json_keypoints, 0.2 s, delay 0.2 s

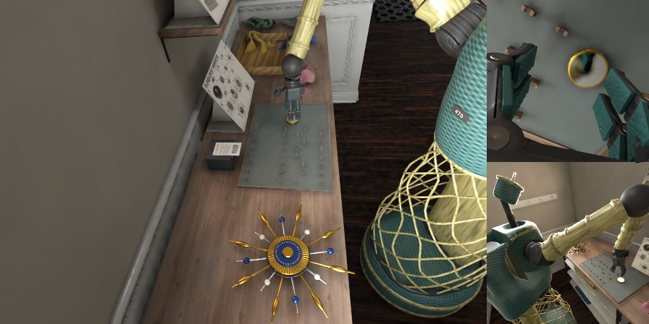R 539 -488 91, 0 1 -100, -13 -99 -1, 72. Camera 869 554 966, -4 -68 -73, -97 20 -13
{"arm": {"points": [538.8, -488.8, 211.1, 545.3, -442.1, 91.6, 533.1, -533.0, 90.7]}}

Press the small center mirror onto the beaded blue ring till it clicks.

{"arm": {"points": [530.6, -515.5, 184.1, 536.4, -469.8, 64.2, 524.8, -560.7, 64.0]}}
